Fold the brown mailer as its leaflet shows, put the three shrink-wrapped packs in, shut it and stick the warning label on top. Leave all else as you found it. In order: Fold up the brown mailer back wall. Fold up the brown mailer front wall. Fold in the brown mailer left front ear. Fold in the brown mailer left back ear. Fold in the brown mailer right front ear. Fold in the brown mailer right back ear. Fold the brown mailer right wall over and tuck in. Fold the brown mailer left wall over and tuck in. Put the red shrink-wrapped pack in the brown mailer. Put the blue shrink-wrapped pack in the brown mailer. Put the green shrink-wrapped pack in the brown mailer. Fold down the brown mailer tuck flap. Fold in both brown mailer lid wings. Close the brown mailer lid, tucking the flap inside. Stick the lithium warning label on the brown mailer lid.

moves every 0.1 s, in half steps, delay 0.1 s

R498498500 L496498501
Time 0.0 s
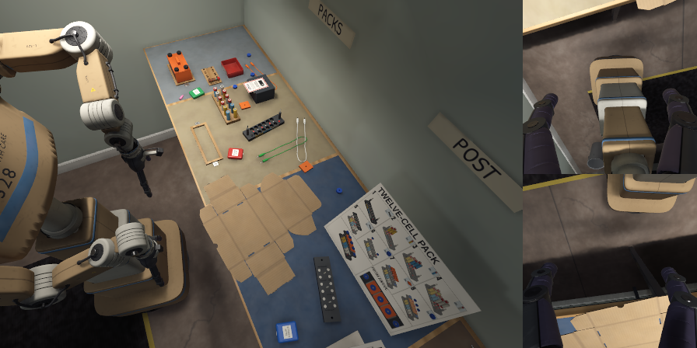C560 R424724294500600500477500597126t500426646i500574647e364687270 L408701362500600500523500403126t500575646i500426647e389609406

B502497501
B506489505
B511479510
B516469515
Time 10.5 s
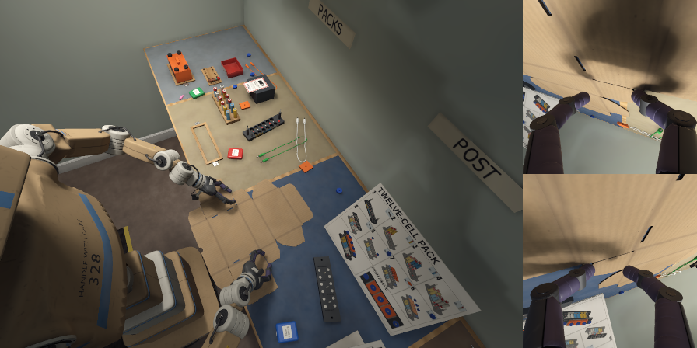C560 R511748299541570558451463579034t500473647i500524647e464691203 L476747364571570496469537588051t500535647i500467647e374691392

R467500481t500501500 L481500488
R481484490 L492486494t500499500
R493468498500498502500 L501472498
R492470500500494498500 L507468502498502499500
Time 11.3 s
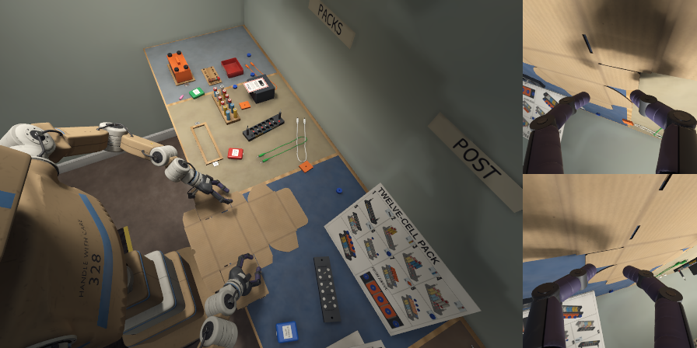C560 R500743295539569562440468573032t500475647i500524647e462690195 L475742363571570490474539588049t500533646i500467647e373689394

R404498493491442463500 L505492528483544490500
R404498496492446465500 L506494532481550488500
R413498498491456473500 L506496532481550488500
R427502503494470483500 L504494526481548488500
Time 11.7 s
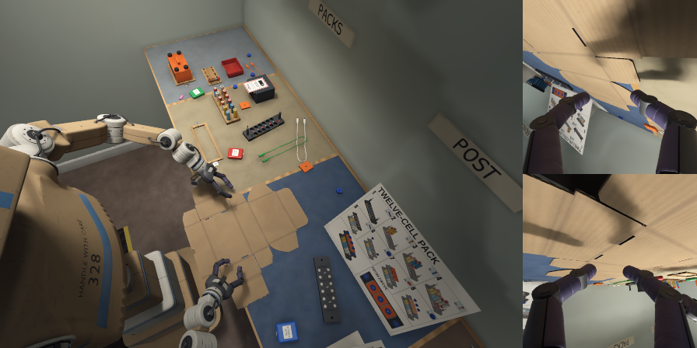C560 R483743293530565570413489548032t500475647i500524647e458688186 L476741367569563465500549587050t500534646i500467647e375683399

R436504507496480493500 L505494519481544490500
R439508513498486499500 L504496516484534492500e618448459
R440510515498488500500 L504494517488524493500e610462436
R446512513499488502500 L500490516497518495500e576482440
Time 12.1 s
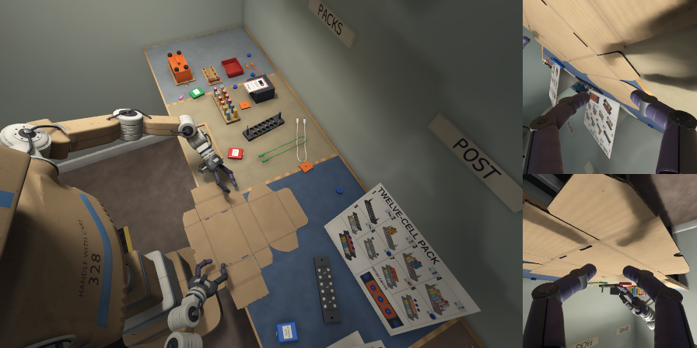C560 R466744295522565573404501528032t500475647i500524647e455690186 L477741372556549433534560572050t500534646i500467647e395674395

R456510513499492502500 L498488507e534496469
R471506507499496502500 Le508502490
R488500503498498500500
R498498500
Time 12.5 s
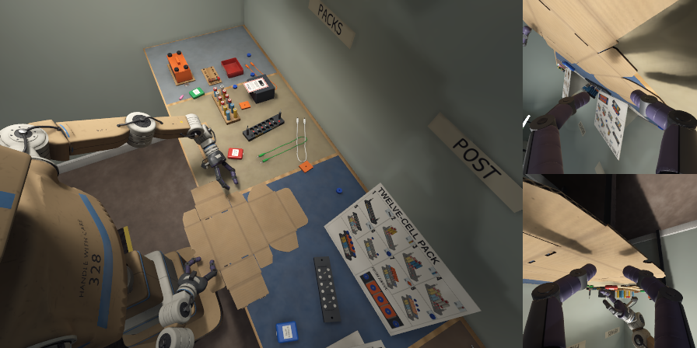C560 R457747298516567573402500522032t500475647i500524647e453694189 L478739374552547428541560569050t500534646i500467647e404671388

hold
hold
hold
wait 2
L495496495
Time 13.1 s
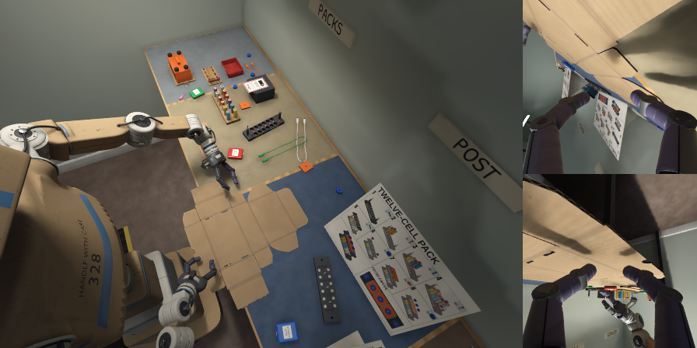C560 R457747298516567573402500521032t500475647i500524647e453694189 L478740374552547428541560569050t500534646i500467647e404671388

hold
hold
R498510500
R496522501
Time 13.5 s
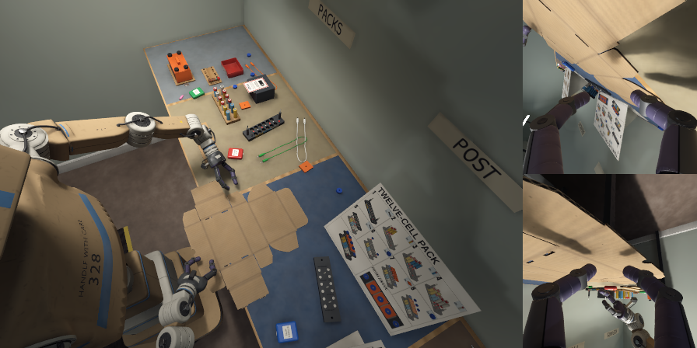C560 R457747298516567573402500521032t500475647i500524647e453693189 L477740374552547428541560569050t500534646i500467647e404671388

R496526501
R498526499
R498526499
R498520499 L497496497
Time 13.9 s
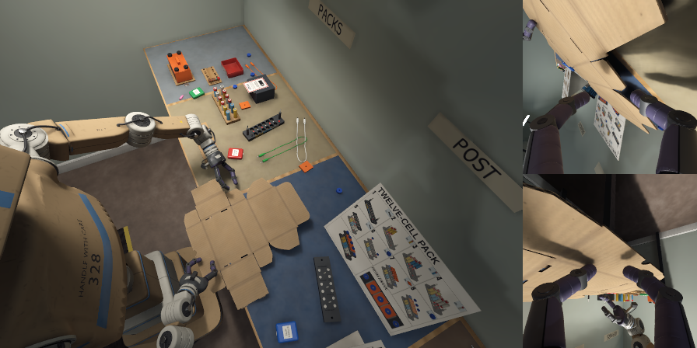C560 R457753298516567573402500521032t500475646i500524647e451695190 L477740374552547428541560569050t500534646i500467647e404671388

R498510499t500501499 L504494483
L510494467
L517496453
L520496446
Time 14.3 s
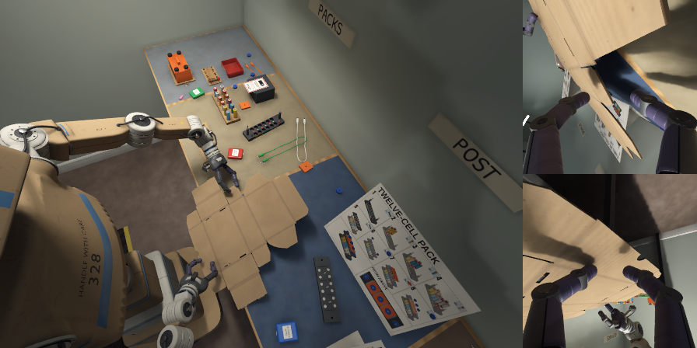C560 R456755298516567573402500521031t500476646i500524647e450696190 L480739370552547428541560569050t500534646i500467647e405671388

L519496444
L520496446
Rt500499501 L516496455
L510496467
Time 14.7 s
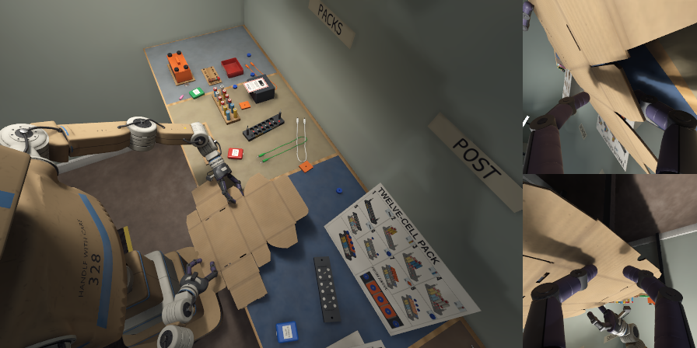C560 R456755298516567573402500521031t500476645i500524647e450696190 L485739358551547428541560568050t500534646i500467647e406673385

R498486500 L504496481
R498474500t500498501e516490498
R500466500t500498500
R498462500t500499500
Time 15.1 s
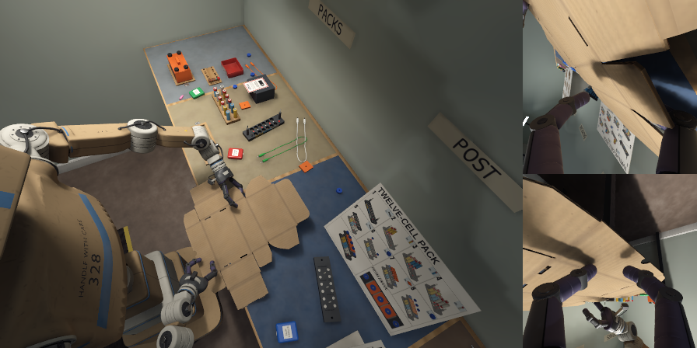C560 R456752298516567573402500521032t500475647i500524647e451695190 L486740355552547428541560569050t500534646i500467647e407673383

R501466506500502500500t500501500
R507472519502510500500t500501500 Lt500499500
R518476549504522499500
R527478576506534499500
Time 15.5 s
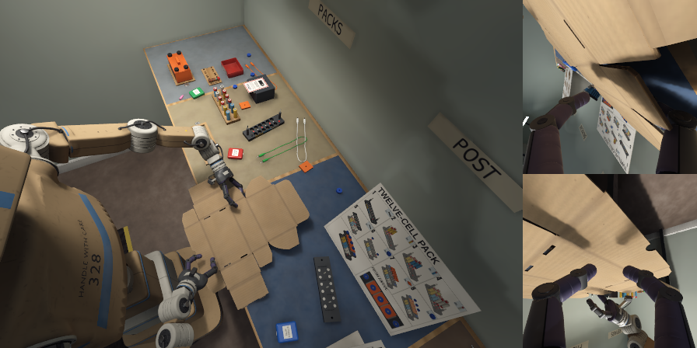C560 R458746300518567572403500525032t500475646i500524647e453694191 L486740355552547428541560569050t500534646i500467647e407673383

R529484584507540496500
R525492585507540496500
R517504580505536495500
R512512573505532495500 L497494497t500500501
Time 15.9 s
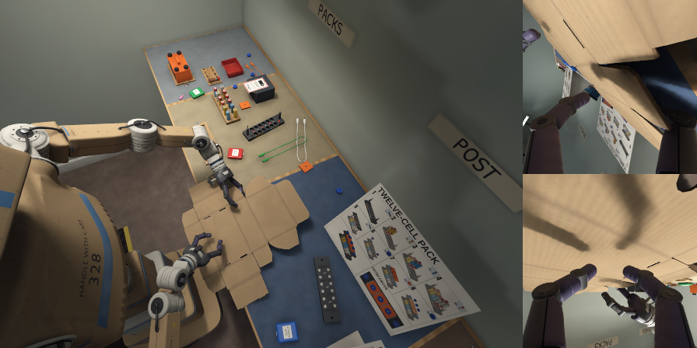C560 R464743317538563568413499549032t500475646i500524647e446704210 L486740355552547428541560569049t500533646i500467647e407673383

R506516552505524495500
R503518530503516495500
R501522512
R498526500
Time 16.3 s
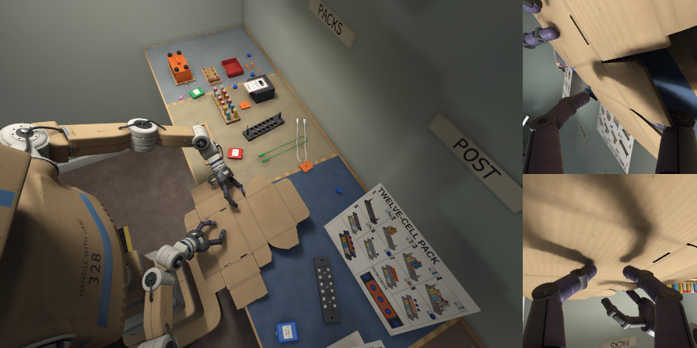C560 R467747330552559561424500565032t500475646i500524647e440706228 L487739355552547428541560568050t500534647i500467647e407673383

R497526497 Lt500499499
R497530495
hold
R494522493 Lt500495499
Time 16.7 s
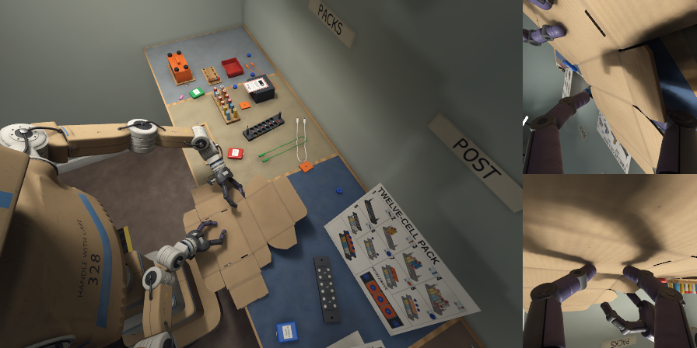C560 R467750330553558562424501565033t500475646i500524647e438706230 L486740355551547428541560568053t500537647i500467647e407673383

R494518493 Lt500494499
Lt500493499
Rt500502500 Lt500493499
Lt500492499
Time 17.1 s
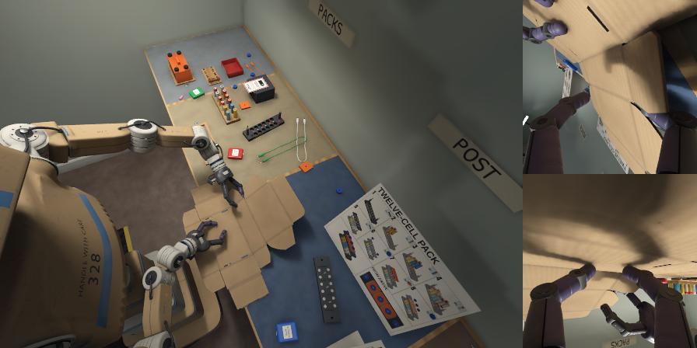C560 R467750330553558562424501565033t500474646i500524646e438706230 L486740355552547428541560568053t500536646i500467647e407673383

hold
Lt500492499
hold
Rt500503500 Lt500493498
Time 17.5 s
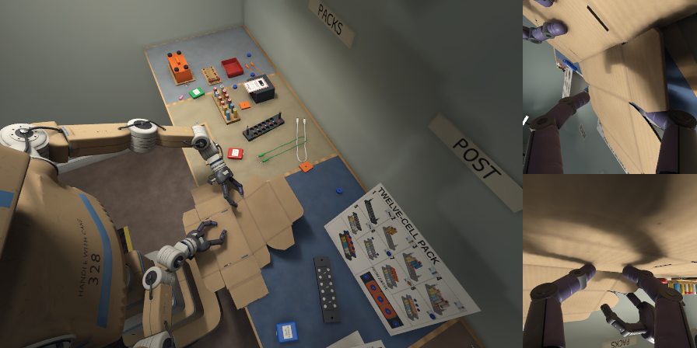C560 R467750330553558562424501565033t500474646i500524646e438706230 L486740355552547428541560568051t500535646i500467647e407673383

Ri500501500
hold
hold
Rt500503500
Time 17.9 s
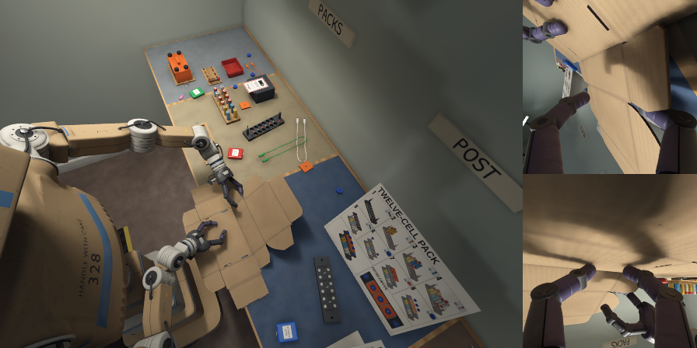C560 R467750330553558562424501565033t500475646i500524646e438706230 L486740355552547428541560568049t500533645i500467647e407673383

Rt500501500i500504501 Lt500495500
L490492494507510494500
Rt500500501i500505501 L481490490515520486500
Rt500500501 L474488488520526483500
Rt500499500i500506501 L470488485524532480500
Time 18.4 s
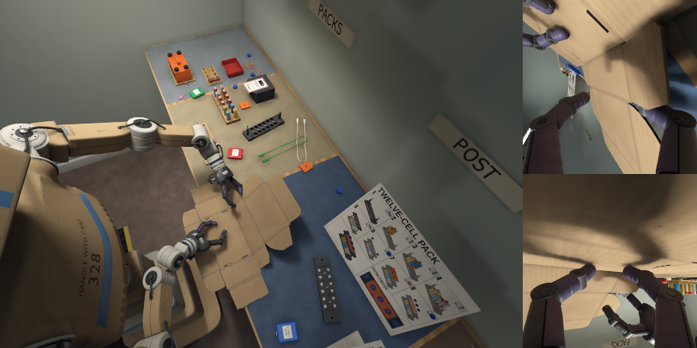C560 R467750330553558562424501565033t500475646i500524646e438706230 L485739355549548427548555568050t500534646i500467647e406673385

L467490483525536477500
Ri500506501 L465492482525536475500
Ri500507501 L461494483524536473500
Rt500499501i500507502 L458496481524536472500
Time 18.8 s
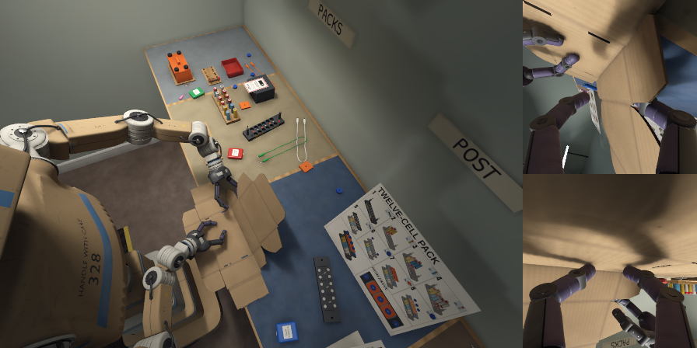C560 R467750330553558562424501565034t500474646i500524646e438706230 L479737352540554426572532562050t500534646i500467647e403670390

Ri500508502 L456500482522534472500
Rt500498501 L457502484518530473500
L457508484514526472500t500495499
Ri500508502 L459514483510520473500
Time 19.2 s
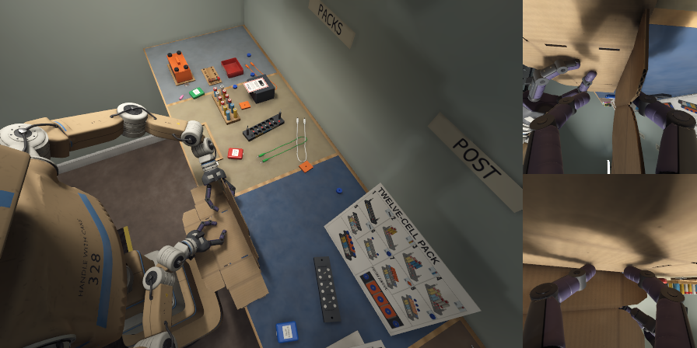C560 R467750330553558562424501565034t500474646i500525646e438706230 L471737350534558426589506546049t500533646i500467647e397669397

L459518485508518475500
Rt500498501 L464520486509516477500
Rt500497501i500509502 L468520487508510484500t500495499
L475518490504506491500
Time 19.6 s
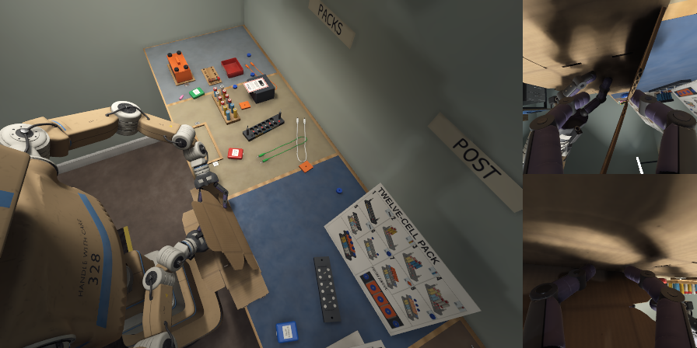C560 R467750330553558562424500565035t500474646i500526646e438706230 L464740347535557426593486533049t500533646i500467647e390672400

L482514494501504494500
Ri500509502 L485514496
hold
Rt500496501 L491506496
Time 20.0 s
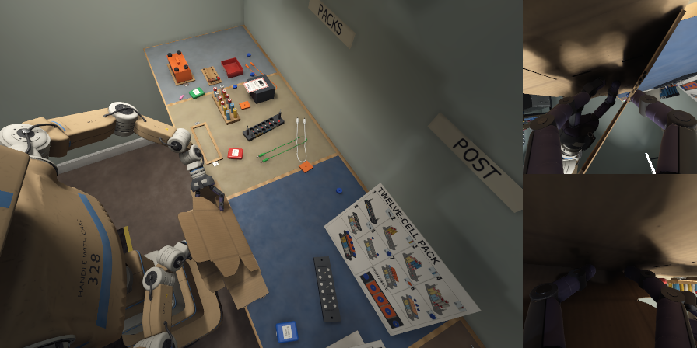C560 R467750330553558562424500565035t500474646i500526646e438706230 L461743346536556425593480530050t500534646i500467647e386673401

L498500499
L502494501501500506500
Ri500510502 L516486506497494515500
Rt500496501 L527476510491488523500
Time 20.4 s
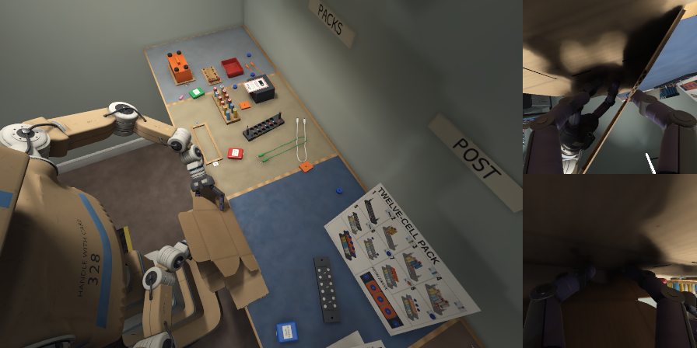C560 R467750330553558562424500565035t500474646i500526646e438706230 L461742346536556425593480530049t500533646i500467647e387673401

L538474511491482529500t500497500
L542478510492480533500t500499500
Rt500495501 L542484512488476534500
L538494511483472533500t500501501
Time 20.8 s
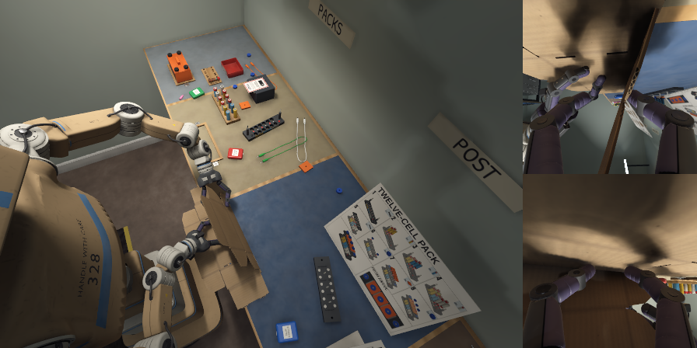C560 R467750330553558562424500565036t500474646i500526646e438706230 L469738349533558426591502542046t500530645i500467647e395670397

L533498508482470529500t500502501
Ri500510502 L526496506485474522500
L515498503491484513500t500501500
Lt500501500
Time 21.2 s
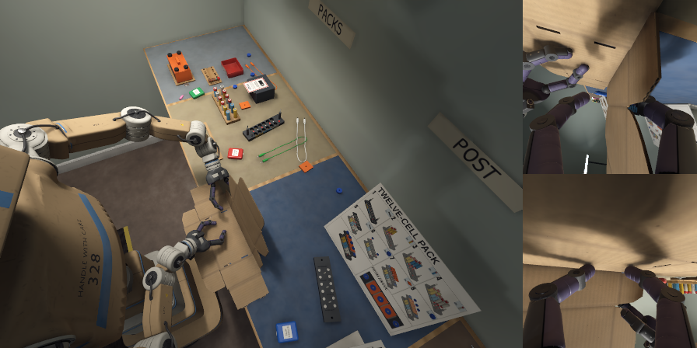C560 R467750330553558562424500565036t500473646i500526646e438706230 L476737351536556425578526557048t500532646i500467647e402669392

L500498498500498500500t500501500
Rt500495501i500511502 L498496499
hold
Lt500501499
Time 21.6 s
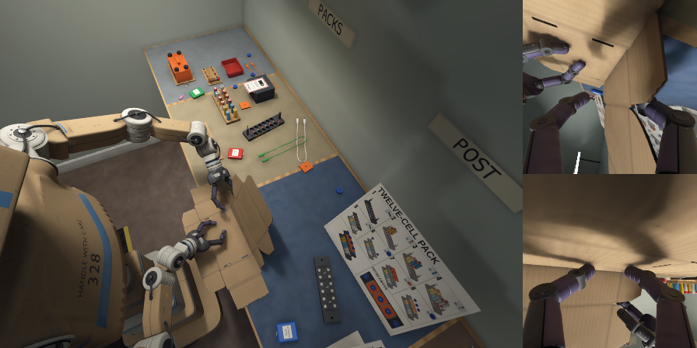C560 R467750330553558562424500565036t500473646i500526646e438706230 L477737352538555425575529559049t500533646i500467647e402670391

L494492508
L488484519500498502500
Rt500494502 L483472531499496502500
L475464543t500499500
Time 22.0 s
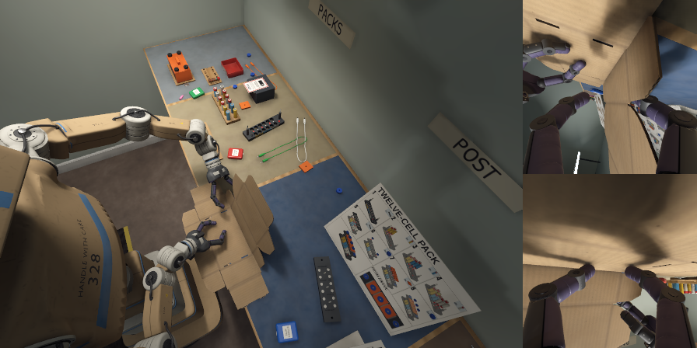C560 R467750330553558562424500565037t500473646i500527646e438706230 L476736354538555426575529560051t500535646i500467647e401669393

L468452561t500498500
Ri500509502 L460444572
L448466541501498498500
R498514492 L436496501505496495500
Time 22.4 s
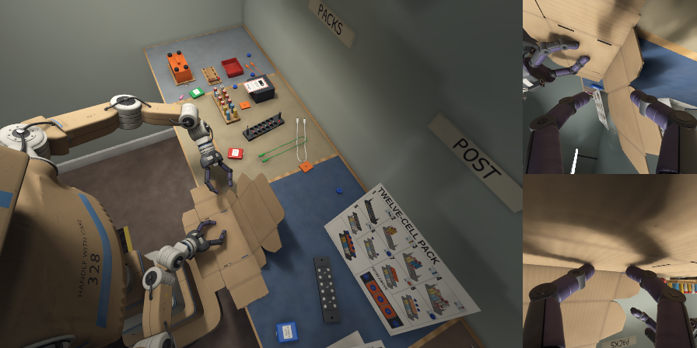C560 R466750330553558562424500565038t500473646i500528647e438706230 L470727367539555426574530561050t500533646i500467647e393664402

R498504492i500508502 L412524468507494488500e373550529
R500492492 L390536453510490483500e346552519
R499480494 L376540446514488480500
R497472497500500502500t500502499i500501500 L368542437511486477500
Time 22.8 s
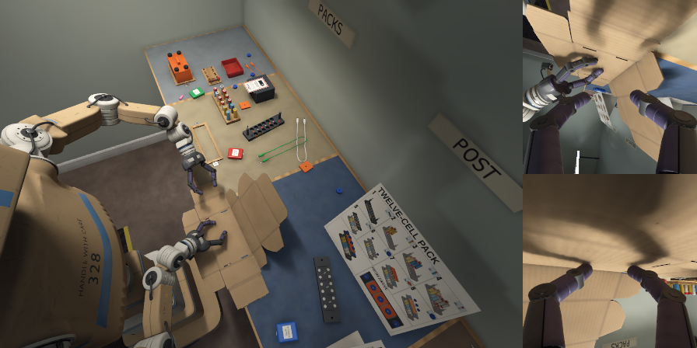C560 R466750330552559561424500565047t500469647i500532648e438706229 L452731363547556432572520566049t500533646i500467647e367671409

R499476494503502505500t500504499i500494499 L382540428506486476500
R504482493509502512500t500504499i500492498 L402538419501486479500
R508490492518504522500t500503499 L428534408495484481500
R510494489523508534500 L446532396493482481500
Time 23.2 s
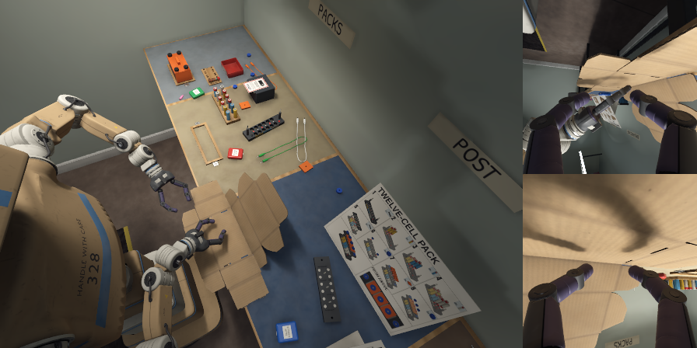C560 R466745329550560563425495565042t500471647i500530648e439706227 L428740349562552441567504574049t500533646i500467647e340673407

R511494487527508543500 L462532394493480481500
R511494485530508546500e496504458 L480534402491480482500
R513494485528508549500 L499544420492480483500
R515494486524506550500 L514558437492482485500
